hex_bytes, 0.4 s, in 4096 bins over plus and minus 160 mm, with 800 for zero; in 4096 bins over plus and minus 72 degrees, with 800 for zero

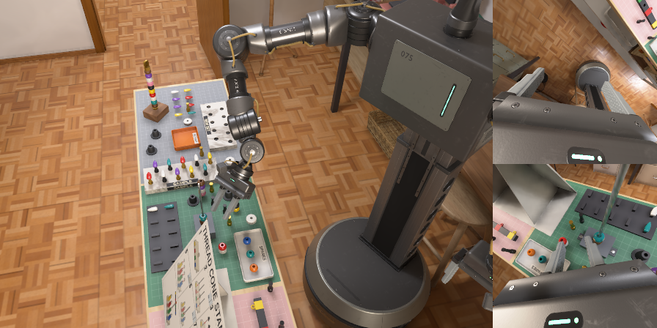R -80 1042 755, -45 71 -55, -77 0 64, 37. L 424 758 347, 0 100 0, -63 0 78, 110. Camera 1160, 0 74 67, 100 0 0

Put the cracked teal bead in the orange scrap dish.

7A29FE86582B7FF7CEA92800800800800800800000
